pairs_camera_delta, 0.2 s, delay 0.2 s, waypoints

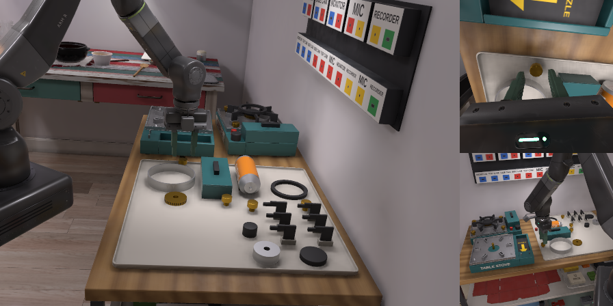R -130 -5 1217, -9 92 38, 96 -2 27, 41. Base. Camera 532, 10 -92 -39

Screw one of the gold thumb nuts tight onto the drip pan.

position x=-2 y=+20 z=+9 rotation rx=+0.1 ry=+0.5 rz=+0.4 grip=-1 | base forward=+0 left=+0 turn_left=+0.0
